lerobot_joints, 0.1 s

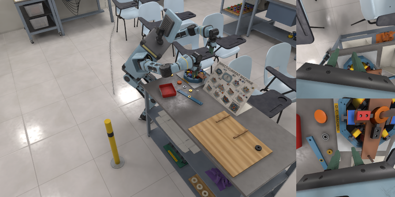R joints 143 31 -91 84 -77 98 -104, 581 -167 117, 0 0 -100, 37 93 0, 36. L joints 149 21 -93 58 105 -104 71, 637 181 188, 1 -1 -100, 54 -84 1, 40. Torso joints 253. Base. Camera 956 -1867 1395, -34 66 -67, 91 42 -4
{"right_j1.pos": 142.7, "right_j2.pos": 30.6, "right_j3.pos": -91.4, "right_j4.pos": 84.0, "right_j5.pos": -76.8, "right_j6.pos": 98.3, "right_j7.pos": -104.3, "right_grip.pos": 33, "left_j1.pos": 148.5, "left_j2.pos": 21.2, "left_j3.pos": -93.2, "left_j4.pos": 58.4, "left_j5.pos": 105.4, "left_j6.pos": -104.4, "left_j7.pos": 71.4, "left_grip.pos": 36, "t1.pos": 253.0, "forward.pos": 0.0, "left.pos": 0.0, "turn_left.pos": 0.0}

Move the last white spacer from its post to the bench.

{"right_j1.pos": 145.0, "right_j2.pos": 27.3, "right_j3.pos": -89.2, "right_j4.pos": 86.5, "right_j5.pos": -73.8, "right_j6.pos": 100.2, "right_j7.pos": -97.7, "right_grip.pos": 33, "left_j1.pos": 148.5, "left_j2.pos": 21.2, "left_j3.pos": -93.2, "left_j4.pos": 58.5, "left_j5.pos": 105.4, "left_j6.pos": -104.4, "left_j7.pos": 71.4, "left_grip.pos": 36, "t1.pos": 252.9, "forward.pos": 0.0, "left.pos": 0.0, "turn_left.pos": 0.0}
